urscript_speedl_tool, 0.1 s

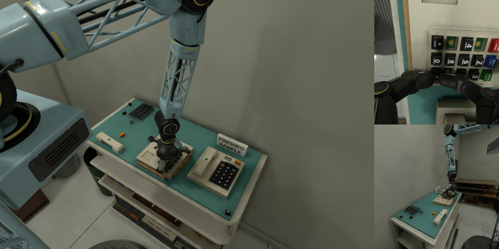R -54 846 635, 2 100 1, 52 -2 85, 6, tips 0 -16 158, 30 115 165, 0 13 160, -30 115 165. Base. Camera 896, 2 68 74, 100 -3 0

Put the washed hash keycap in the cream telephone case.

speedl(in_tool([0.000, 0.000, 0.000, 0.00, 0.00, 0.00]), a=5)
rq_move(243)
set_thumb([0.000, -0.010, 0.005])
set_index([0.000, 0.000, 0.000])
set_middle([0.000, 0.010, 0.000])
set_ring([0.000, 0.000, 0.000])
set_base([0.000, 0.000, 0.00])
